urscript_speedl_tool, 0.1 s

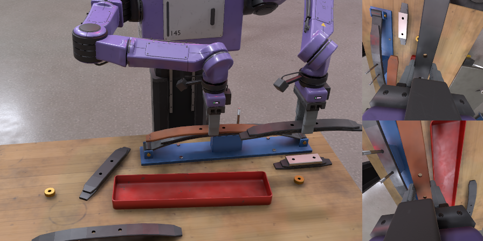R 92 728 1089, 0 100 1, 9 1 -100, 40. L 326 663 1005, 0 100 0, 13 0 -99, 40. Base. Camera 894, 0 55 84, 100 0 0

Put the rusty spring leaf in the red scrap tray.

speedl(in_tool([-0.116, 0.181, 0.098, -0.01, 0.00, 0.10]), a=5) # right
rq_move(175) # right
speedl(in_tool([0.000, 0.000, 0.000, 0.00, 0.00, 0.00]), a=5) # left
rq_move(175) # left
set_base([0.000, 0.000, 0.00])
